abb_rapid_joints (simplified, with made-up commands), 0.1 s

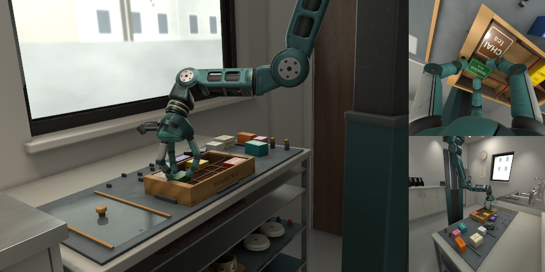R joints -49 11 80 38 -76 109, 291 339 75, 0 1 -100, 42 -91 -1, 41, tips 0 -29 151, 25 15 152, -25 14 152. Torso joints 827. Base. Camera -572 655 381, 88 -41 -22, -43 -90 -6
MoveAbsJ [-48.7,11.3,80.1,37.6,-75.9,109.3], v10, fine, tool0;
g_MoveTo 41.1;
Set_thumb [0.0,-28.9,151.3];
Set_index [25.1,14.5,151.7];
Set_middle [-24.9,14.4,151.8];
Set_torso [827.1];
Set_base [0.0,0.0,0.0];

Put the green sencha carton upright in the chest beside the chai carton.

g_MoveTo 42.3;
Set_thumb [0.0,-29.1,151.2];
Set_index [26.1,14.5,151.7];
Set_middle [-25.8,15.3,151.8];
